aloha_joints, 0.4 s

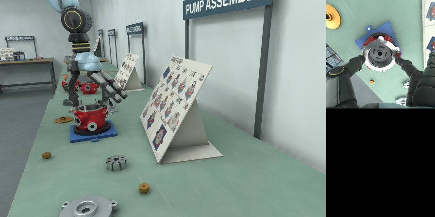R joints 12 22 -9 125 7 31 10, 551 -175 121, 3 -1 -100, 81 -59 3, 84, tips 0 -55 176, 30 125 157, 0 52 178, -30 124 157. Torso joints 528. Base. Camera 437 -1063 338, 40 87 -28, 90 -42 -2
[0.213, 0.391, -0.151, 2.187, 0.115, 0.542, 0.177, 0.55, 0.000, -0.055, 0.176, 0.030, 0.125, 0.157, 0.000, 0.052, 0.178, -0.030, 0.124, 0.157, 0.528, 0.000, 0.000, 0.000]

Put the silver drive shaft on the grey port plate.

[0.100, 0.345, -0.158, 2.151, 0.089, 0.624, 0.316, 0.37, 0.000, -0.040, 0.176, 0.030, 0.125, 0.157, 0.000, 0.036, 0.178, -0.030, 0.125, 0.157, 0.528, 0.000, 0.000, 0.000]
